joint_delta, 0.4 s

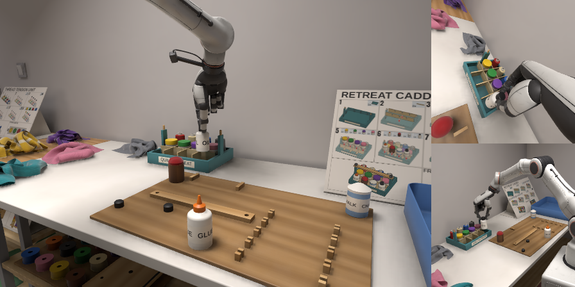R joints 24 46 66 22 62 -94, 773 -189 151, -2 0 -100, 84 54 -1, 8, tips 21 45 176, 22 86 178, 10 64 89, -14 60 80, -31 59 73. Torso joints 511. Base. Camera -17 -573 298, 89 38 -23, 39 -92 -1

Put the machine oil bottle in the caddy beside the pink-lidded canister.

R500500503512489493492t502517494i502483495m500500500r500500500l501499501 B500500500
